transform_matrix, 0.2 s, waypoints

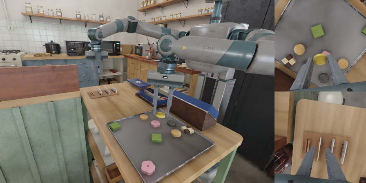R 755 -266 113, 0 0 -100, -100 -4 0, 30. L 622 233 78, 1 0 -100, 73 -68 0, 39. Base. Camera 950 603 345, -47 -81 -35, -87 48 5
right matrix: 0.040 -0.999 -0.001 0.755 -0.999 -0.040 -0.003 -0.266 0.003 0.001 -1.000 0.113; gripper: 0.030
left matrix: 0.678 0.735 0.010 0.622 0.735 -0.678 0.004 0.233 0.010 0.004 -1.000 0.078; gripper: 0.039
base: 0.000 0.000 0.000

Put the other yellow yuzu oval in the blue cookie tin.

right matrix: 0.047 -0.999 -0.001 0.755 -0.999 -0.047 -0.003 -0.267 0.003 0.001 -1.000 0.112
left matrix: 0.796 0.606 0.000 0.582 0.606 -0.796 0.002 0.168 0.002 -0.002 -1.000 0.077; gripper: 0.037
base: 0.001 0.001 0.001
